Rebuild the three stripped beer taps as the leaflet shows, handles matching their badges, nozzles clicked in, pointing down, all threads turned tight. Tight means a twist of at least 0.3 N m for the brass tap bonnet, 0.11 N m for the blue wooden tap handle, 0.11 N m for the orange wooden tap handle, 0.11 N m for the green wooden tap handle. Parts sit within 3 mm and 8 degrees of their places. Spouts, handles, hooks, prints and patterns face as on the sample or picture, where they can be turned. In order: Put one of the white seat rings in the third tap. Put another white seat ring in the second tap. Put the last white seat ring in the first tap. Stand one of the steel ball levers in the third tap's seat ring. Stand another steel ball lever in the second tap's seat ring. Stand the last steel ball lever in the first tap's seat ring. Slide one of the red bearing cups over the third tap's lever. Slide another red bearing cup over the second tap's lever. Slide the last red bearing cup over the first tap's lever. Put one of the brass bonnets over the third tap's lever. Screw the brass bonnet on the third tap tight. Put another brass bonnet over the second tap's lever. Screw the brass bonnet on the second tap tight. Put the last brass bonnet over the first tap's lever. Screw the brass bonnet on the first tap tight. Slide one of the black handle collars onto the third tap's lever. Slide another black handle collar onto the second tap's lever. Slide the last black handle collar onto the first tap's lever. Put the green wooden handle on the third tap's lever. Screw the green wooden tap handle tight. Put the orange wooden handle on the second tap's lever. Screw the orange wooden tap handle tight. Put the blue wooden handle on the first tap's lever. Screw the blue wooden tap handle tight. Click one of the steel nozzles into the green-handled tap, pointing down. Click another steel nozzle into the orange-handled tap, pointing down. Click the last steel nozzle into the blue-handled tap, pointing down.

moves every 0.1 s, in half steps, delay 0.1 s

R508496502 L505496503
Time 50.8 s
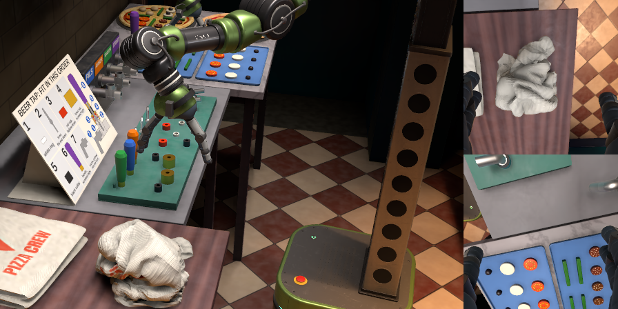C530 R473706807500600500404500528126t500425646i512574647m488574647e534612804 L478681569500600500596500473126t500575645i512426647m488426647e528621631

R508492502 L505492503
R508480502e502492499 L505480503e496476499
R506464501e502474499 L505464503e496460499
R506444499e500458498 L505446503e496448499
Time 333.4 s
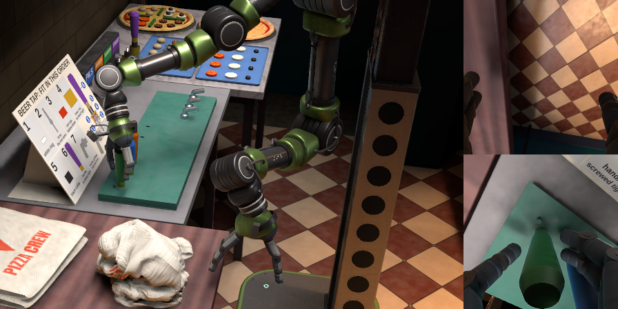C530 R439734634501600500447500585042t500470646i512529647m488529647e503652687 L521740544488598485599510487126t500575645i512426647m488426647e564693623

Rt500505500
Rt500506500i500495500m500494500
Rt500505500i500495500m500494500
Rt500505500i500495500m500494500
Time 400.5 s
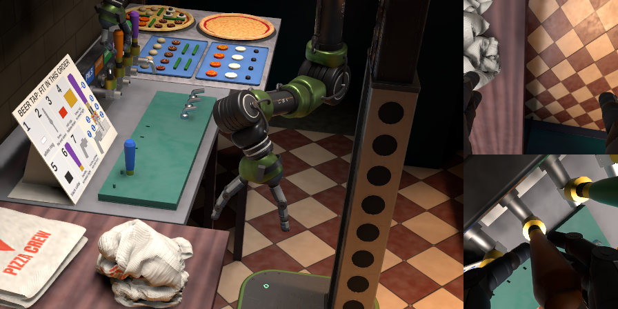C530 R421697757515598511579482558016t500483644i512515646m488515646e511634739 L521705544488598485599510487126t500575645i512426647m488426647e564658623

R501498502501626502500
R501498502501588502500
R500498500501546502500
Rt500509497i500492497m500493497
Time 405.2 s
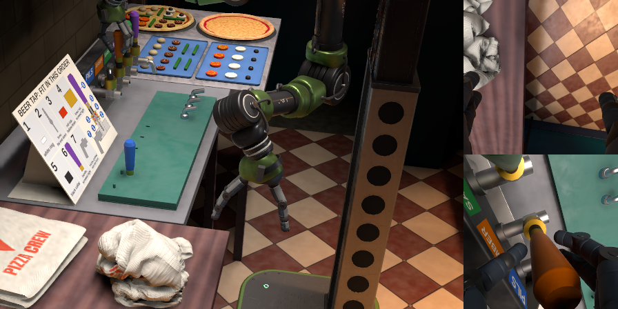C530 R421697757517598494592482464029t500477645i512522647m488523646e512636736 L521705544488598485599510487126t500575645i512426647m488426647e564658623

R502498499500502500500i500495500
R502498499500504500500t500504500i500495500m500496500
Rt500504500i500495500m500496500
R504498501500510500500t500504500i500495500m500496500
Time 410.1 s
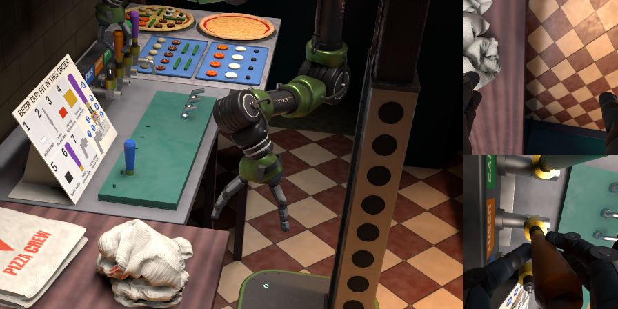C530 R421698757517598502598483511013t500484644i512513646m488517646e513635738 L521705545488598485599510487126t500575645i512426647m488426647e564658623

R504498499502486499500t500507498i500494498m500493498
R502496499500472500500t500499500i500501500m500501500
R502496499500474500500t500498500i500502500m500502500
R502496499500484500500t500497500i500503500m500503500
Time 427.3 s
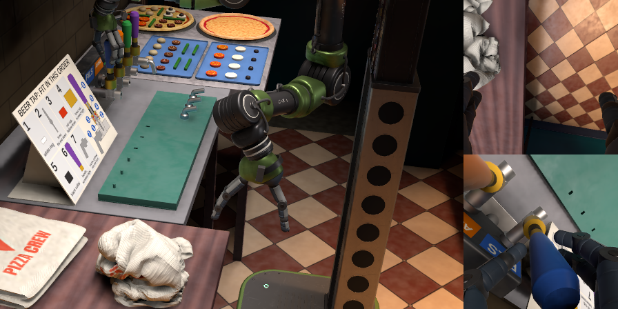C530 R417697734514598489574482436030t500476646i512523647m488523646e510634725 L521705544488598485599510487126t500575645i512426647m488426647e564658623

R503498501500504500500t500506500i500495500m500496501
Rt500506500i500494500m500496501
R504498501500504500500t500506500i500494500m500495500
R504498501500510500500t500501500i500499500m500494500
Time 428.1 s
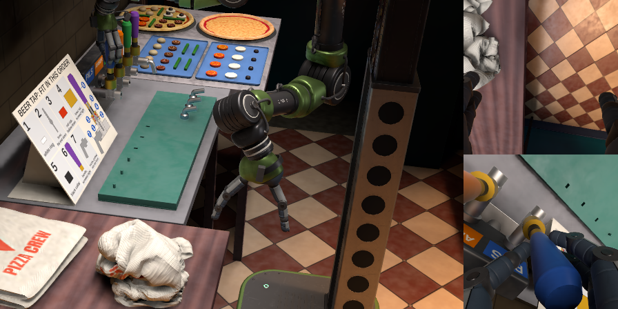C530 R418697734509598485549482415017t500483646i512517647m488516647e507632725 L521705544488598485599510487126t500575645i512426647m488426647e564658623

R506498500502636499500t500516494i500487496m500489496
R506496500502636499500t500516493i500486495m500488495
R506496500502636499500
R506496500500636500500
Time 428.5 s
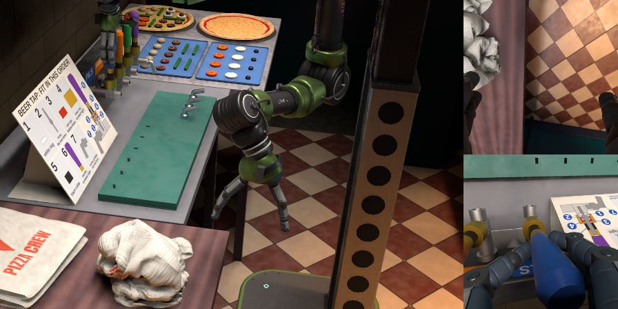C530 R418697734495598483472482406015t500484645i512517647m488516647e501626725 L521705544488598485599510487126t500575645i512426647m488426647e564658623

R506498498500636500500
R506496498500636500500
R506496498500636500500
R506496498500636500500
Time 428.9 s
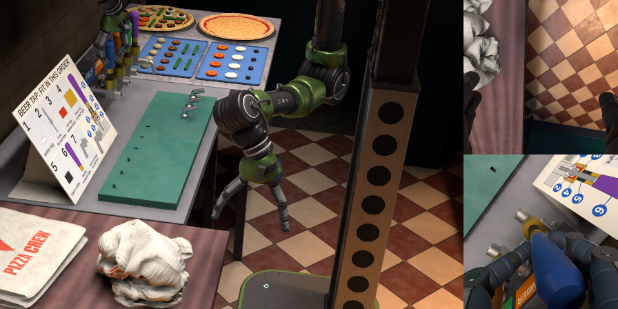C530 R418697733484598492412482456015t500484645i512517647m488516647e496619727 L521705544488598485599510487126t500575645i512426647m488426647e564658623

R504498499499636498500
R503498497499636498500
R501496497500636500500
R503498497500636500500
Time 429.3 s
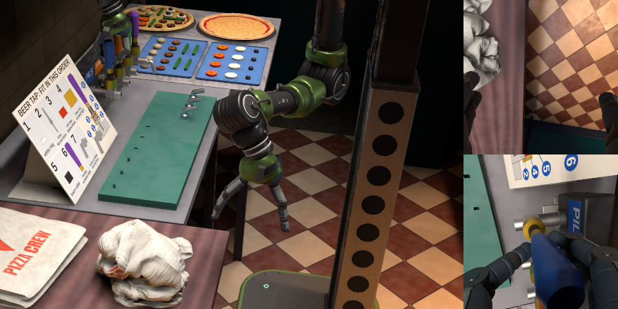C530 R418697733483598506407482533015t500484645i512517647m488516647e496618729 L521705544488598485599510487126t500575645i512426647m488426647e564658623

R502498499500636500500
R502498499498636501500
R500496500498636501500
R502498499498636501500
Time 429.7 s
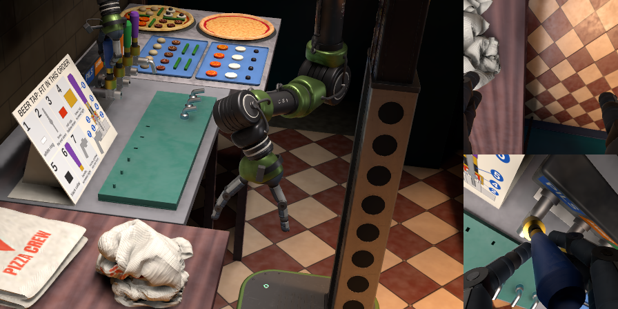C530 R418697733493598516460482590015t500484645i512517647m488516647e501625731 L521705544488598485599510487126t500575645i512426647m488426647e564658623

R500498500500636500500
R500498500500628500500
R500498500501592502500
R502498499499548503500
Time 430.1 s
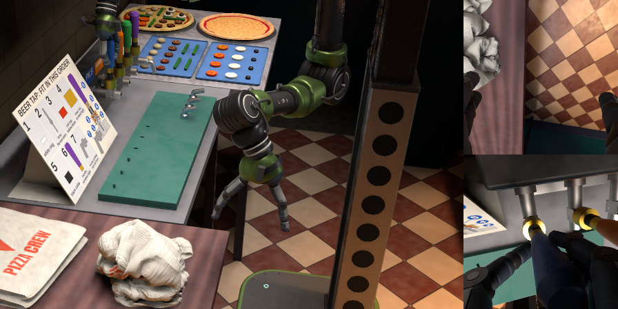C530 R418697733507598517536482592015t500484645i512517647m488516647e507631730 L521705544488598485599510487126t500575645i512426647m488426647e564658623

hold
hold
hold
hold
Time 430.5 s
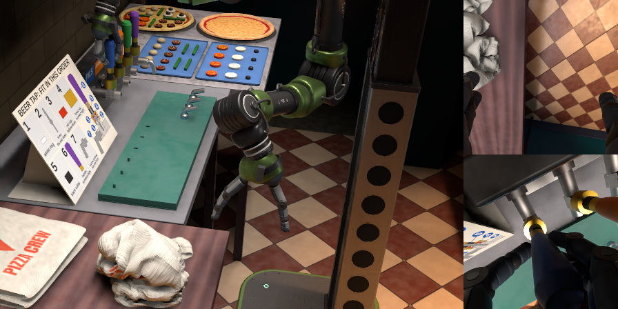C530 R418697733508599515547483586015t500484645i512517647m488516647e508632730 L521705544488598485599510487126t500575645i512426647m488426647e564658623

hold
hold
R504496501
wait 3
R503498501t500508497i500493497m500494498
R503498501500498500500t500500501i500499500m500499500
Rt500499500i500502500m500501500
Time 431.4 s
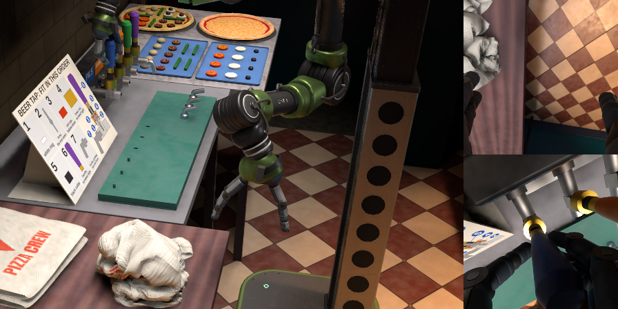C530 R418697733508599515547483587016t500483645i512517647m488516647e508632730 L521705544488598485599510487126t500575645i512426647m488426647e564658623

R503498501500490500500t500498500i500503500m500503500
R504498501500452500500t500497499i500504500m500504500
R506498500500410500500t500494499i500505499m500506499
R506498500500378500500
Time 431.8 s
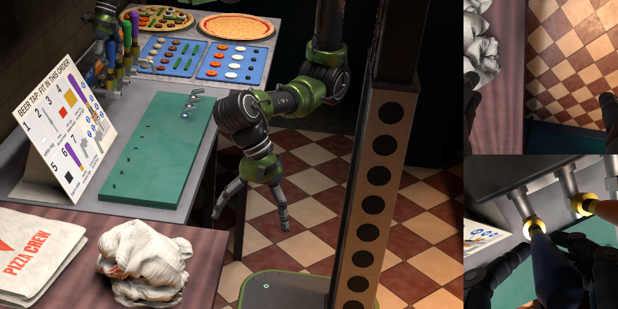C530 R418697733505598517533482593022t500480645i512520647m488519647e506631731 L521705544488598485599510487126t500575645i512426647m488426647e564658623

R506498500500368500500m500503500
R506496500500364500500t500499500i500501500
R508496499499364498500
R506496500499364498500
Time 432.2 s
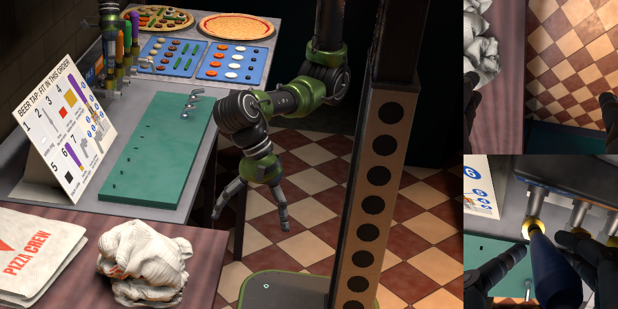C530 R418697733492598516458482589030t500476645i512523646m488523647e500624731 L521705544488598485599510487126t500575645i512426647m488426647e564658623

R507498502499364498500
R505498503499364498500
R505498503499364498500
R505496503500364500500
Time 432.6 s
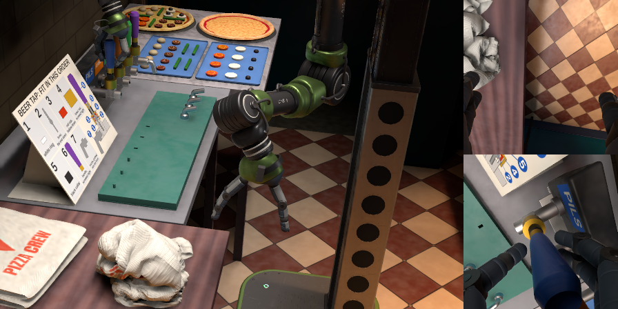C530 R418697733483598505407482531030t500476645i512523647m488523647e495618729 L521705544488598485599510487126t500575645i512426647m488426647e564658623

R503496503500364500500
R504498505500364500500
R501498504500364500500
R503498503502364499500
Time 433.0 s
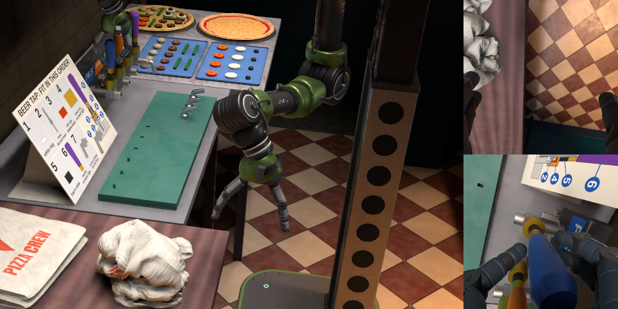C530 R418697734484598491413482453030t500476645i512523647m488523647e497620726 L521705544488598485599510487126t500575645i512426647m488426647e564658623

R501498504502362499500
R501498502502362499500
R501498502500364500500
R500498500500364500500
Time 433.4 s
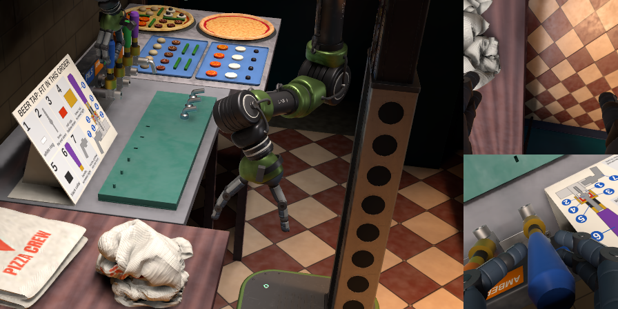C530 R418697734496598483475482405030t500476645i512523647m488523647e503627725 L521705544488598485599510487126t500575645i512426647m488426647e564658623

R500500500500364500500
R500500500501364502500
R500498500501372502500
R501498502501410502500
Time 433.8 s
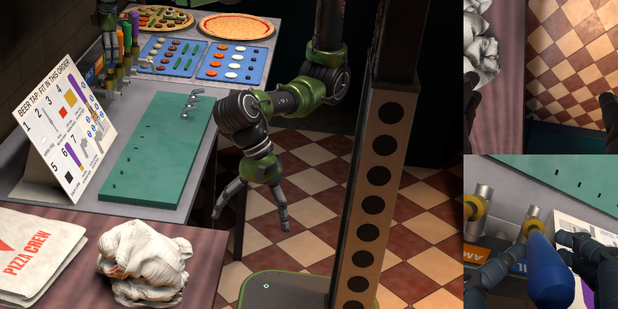C530 R418697734510598485552482416030t500476645i512523647m488523647e508633725 L521705544488598485599510487126t500575645i512426647m488426647e564658623

R501498502501452502500
hold
hold
hold
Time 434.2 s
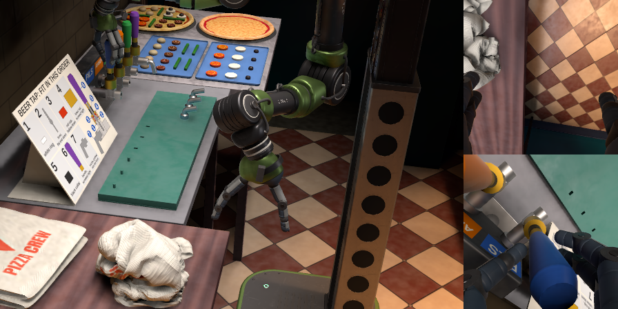C530 R418697734513598489575483436030t500476645i512523647m488523647e510634725 L521705544488598485599510487126t500575645i512426647m488426647e564658623

R504498501500502500500t500503501i500496500m500495500
Rt500504501i500495500m500494500
R504498501500504500500t500504500i500495500
Rt500506500i500495500m500494500
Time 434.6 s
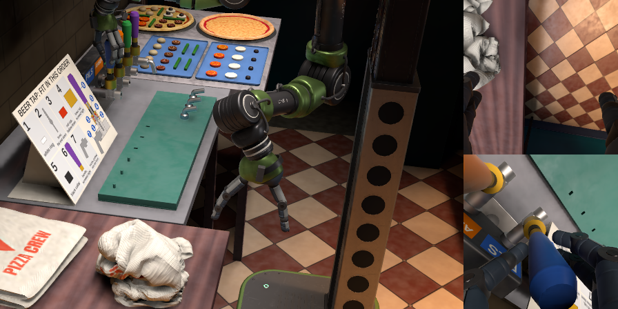C530 R418697734513598489574483435023t500479646i512520647m488518647e510635725 L521705544488598485599510487126t500575645i512426647m488426647e564658623

R503500501500504500500t500506500i500495500m500494500
R503500501500510500500t500501500i500495500m500497500
R504498501500548500500t500503499i500498500m500497499
R507500502500590500500t500509496i500494498m500493497
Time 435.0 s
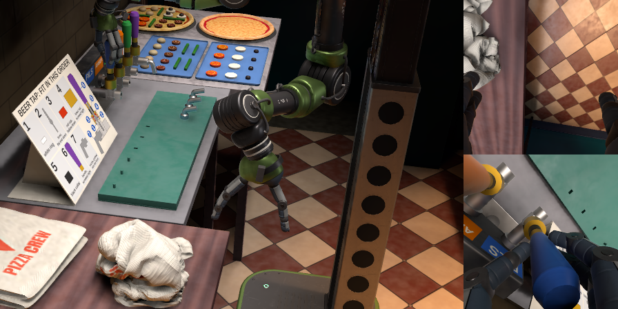C530 R418697734512598487568482429019t500481646i512516647m488516647e510634725 L521705544488598485599510487126t500575645i512426647m488426647e564658623

R505500503500622500500t500515494i500491496m500489495
R505498503500632500500t500516493i500489495m500487495
R504498501500634500500t500516494
R506496500502636499500t500515494
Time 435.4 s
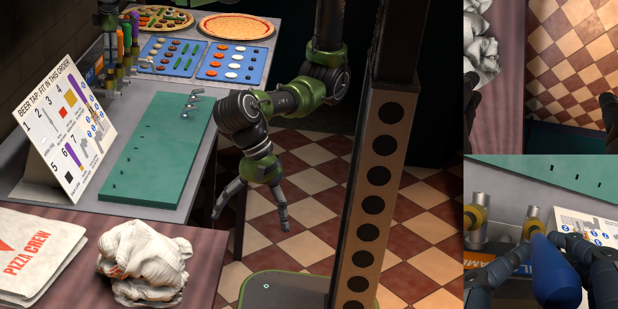C530 R418697734500598482502482402016t500483645i512516646m488515647e505629725 L521705544488598485599510487126t500575645i512426647m488426647e564658623

R506496500502636499500
R506496500502636499500
R506496498500636500500
R506496498500636500500
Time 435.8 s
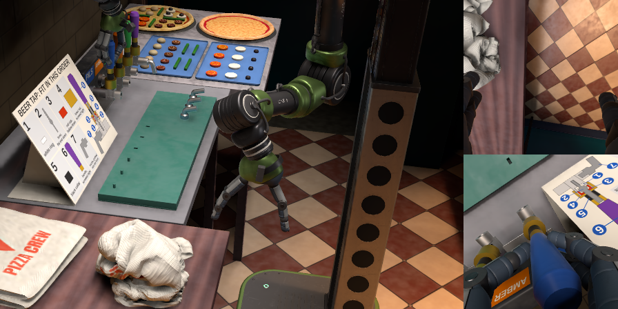C530 R418697733487598488430482431015t500483645i512516646m488515647e498622725 L521705544488598485599510487126t500575645i512426647m488426647e564658623

R506496498500636500500
R506498498500636500500
R504498499500636500500
R504498499498636501500
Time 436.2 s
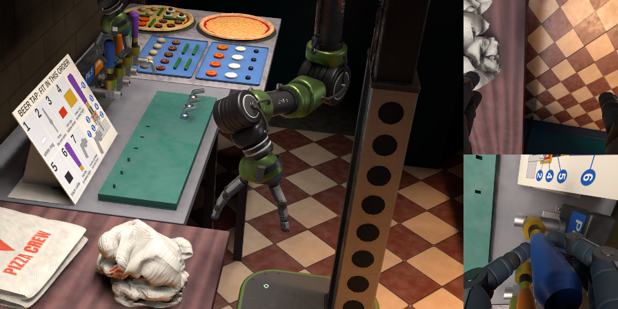C530 R419697733482598501402482504015t500483645i512516646m488515647e495618728 L521705544488598485599510487126t500575645i512426647m488426647e564658623

R502496499498636501500
R501496497498636501500
R501496497499636498500
R501498497500636500500
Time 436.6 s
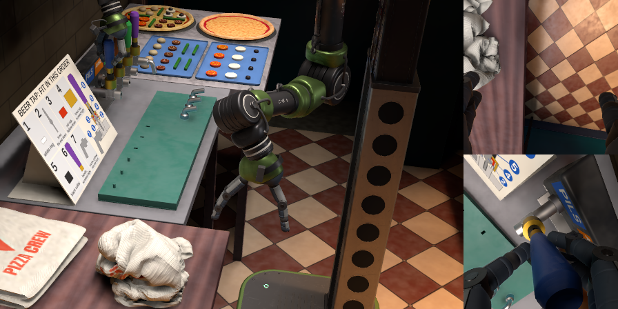C530 R418697733488598513435482574016t500483645i512516646m488515647e498621730 L521705544488598485599510487126t500575645i512426647m488426647e564658623

R502498499498636501500
R502498499498636501500
R501498502498636501500
R500498500500630500500
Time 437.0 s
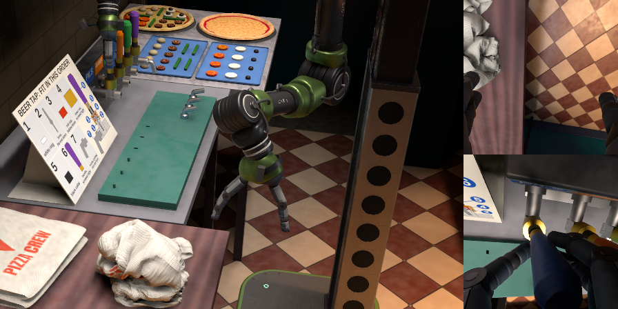C530 R418697733502598518509482598016t500483645i512516646m488515647e504629731 L521705544488598485599510487126t500575645i512426647m488426647e564658623

R500498500500592500500
hold
R502498499501514502500
hold
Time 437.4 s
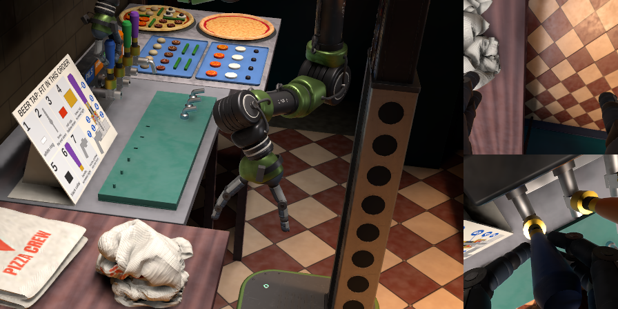C530 R418697733509598515547482587015t500483645i512516646m488515647e507632730 L521705544488598485599510487126t500575645i512426647m488426647e564658623

hold
Rt500511496i500492497m500490496
R504498501500498500500t500504499i500497499m500497499
Rt500499500i500501500m500501500
R504498501500490500500t500498500i500502500m500502500
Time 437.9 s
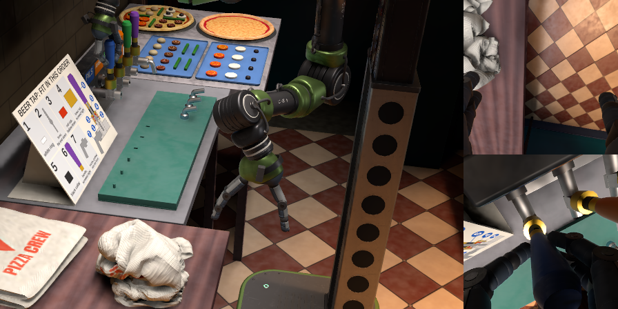C530 R418697733508598516546482587017t500482645i512516646m488516647e508632730 L521705544488598485599510487126t500575645i512426647m488426647e564658623

R504498501500452500500t500497500i500503500m500503500
R504498501500410500500t500496500i500504500m500504500
R506498500500378500500t500495500i500505500m500506500
R506498500500366500500t500497500m500504500
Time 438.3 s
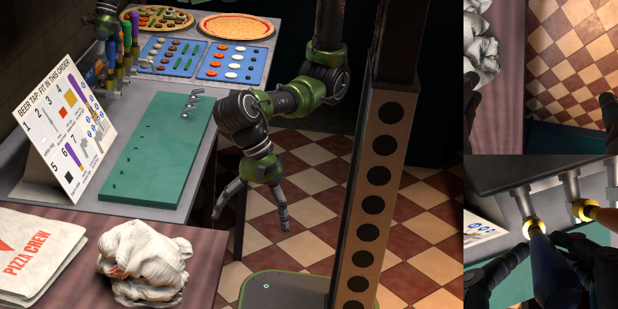C530 R418697733502598518516482597024t500478645i512520646m488520647e505629731 L521705544488598485599510487126t500575645i512426647m488426647e564658623

R507498502499364498500
R506498500499364498500
R507496502497364499500
R507496502497364499500
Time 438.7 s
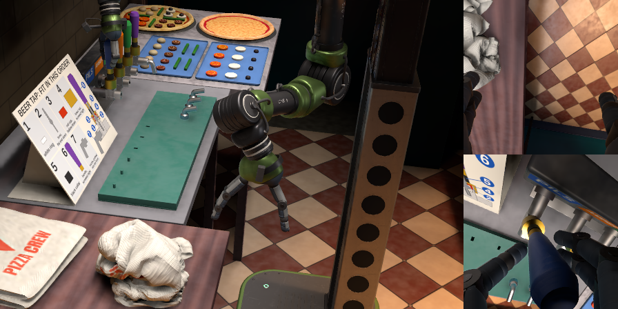C530 R418697733489598515441482579029t500476645i512523646m488523647e498622730 L521705544488598485599510487126t500575645i512426647m488426647e564658623

R506496504499364498500
R505498503500364500500
R505498503500364500500
R505498503500364500500
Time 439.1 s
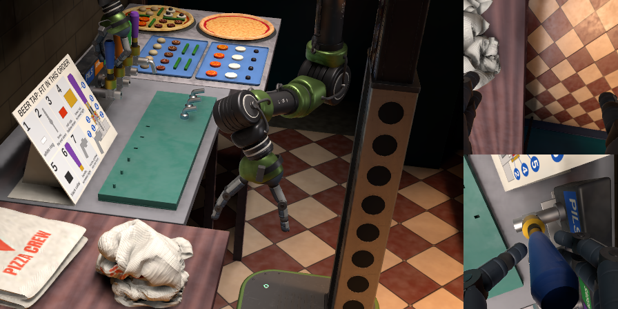C530 R418697734482598502402482511030t500476645i512523646m488523647e495618728 L521705544488598485599510487126t500575645i512426647m488426647e564658623

R503496503502364499500
R503498503502364499500
R501498502502364499500
R501498504500364500500
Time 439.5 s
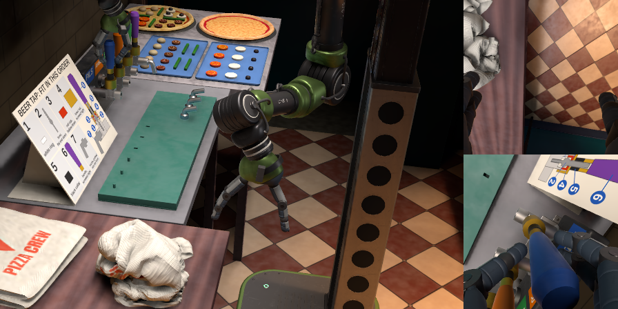C530 R418697734486598488425482437030t500476645i512523646m488523647e498622726 L521705544488598485599510487126t500575645i512426647m488426647e564658623

R501498502500364500500
R501498502500364500500
R500498500502362499500
R500498500503362501500
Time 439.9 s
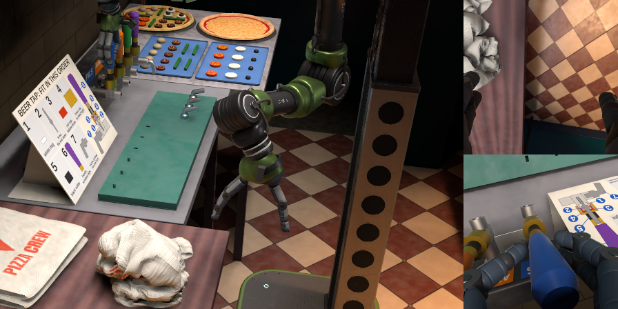C530 R418697734499598482494482402030t500476645i512523646m488523647e504629725 L521705544488598485599510487126t500575645i512426647m488426647e564658623

R500500500501364502500
R500500500501372502500
R501498502501410502500
hold
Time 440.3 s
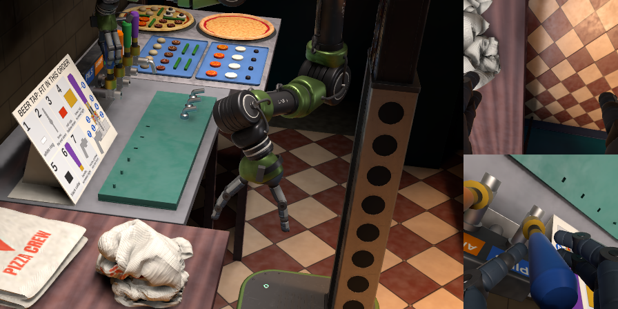C530 R418697733512598487566482427030t500476645i512523646m488523647e509634725 L521705544488598485599510487126t500575645i512426647m488426647e564658623

R503498501500486500500
hold
hold
Rt500504500i500496500m500495499
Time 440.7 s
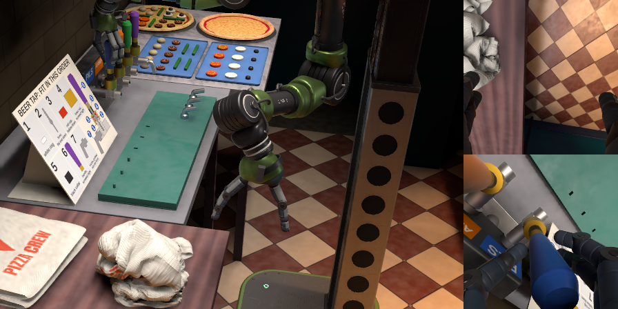C530 R418697734514598489574482435030t500476645i512523646m488523647e510634725 L521705544488598485599510487126t500575645i512426647m488426647e564658623

R503498501500502500500t500505500m500494499
Ri500496500m500494500
R503498501500504500500t500505500i500495500m500495500
Rt500505500m500496500
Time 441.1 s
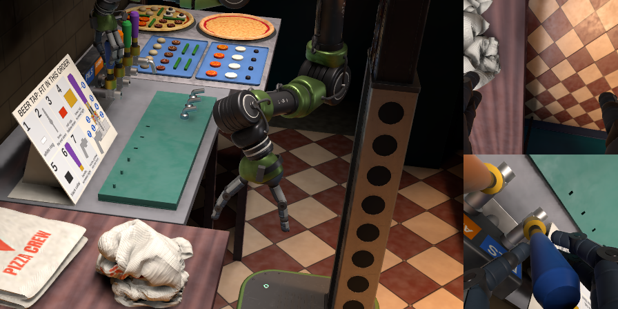C530 R418697734514598489574482435020t500481645i512519646m488518647e510634725 L521705544488598485599510487126t500575645i512426647m488426647e564658623

R503498501500510500500t500499500i500496500m500500499
R504498501500546500500t500503499i500498499m500497499
R507500502500590500500t500508497i500494498m500493498
R507500502500622500500t500515495i500492497m500489497
